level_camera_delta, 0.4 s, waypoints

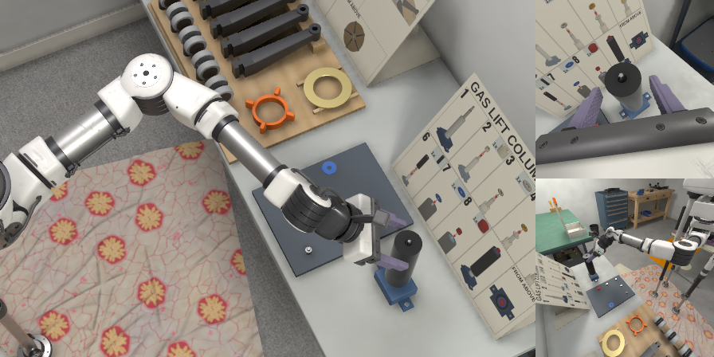R 218 1478 625, 76 65 -2, -3 0 -100, 70. Base. Camera 1682, -1 89 46, 100 1 0

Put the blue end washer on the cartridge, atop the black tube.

R454490528500488501472 B500500500
